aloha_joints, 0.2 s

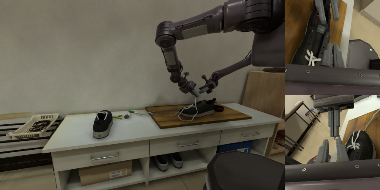R joints 68 8 -112 33 -37 86 -127, 496 34 591, -50 85 -19, 78 35 -52, 16. L joints 78 48 -112 87 -32 38 -113, 464 98 575, -15 -77 -62, -90 -14 40, 2. Torso joints 471. Base. Camera -331 704 808, 94 -25 -25, -25 -97 2
[1.363, 0.841, -1.947, 1.523, -0.551, 0.667, -1.980, 0.02, 1.183, 0.132, -1.951, 0.582, -0.643, 1.495, -2.217, 0.15, 0.471, 0.000, 0.000, 0.000]

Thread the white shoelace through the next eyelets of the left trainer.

[1.353, 0.831, -1.971, 1.470, -0.468, 0.786, -2.169, 0.03, 1.133, 0.049, -1.997, 0.419, -0.488, 1.661, -2.049, 0.15, 0.471, 0.000, 0.000, 0.000]
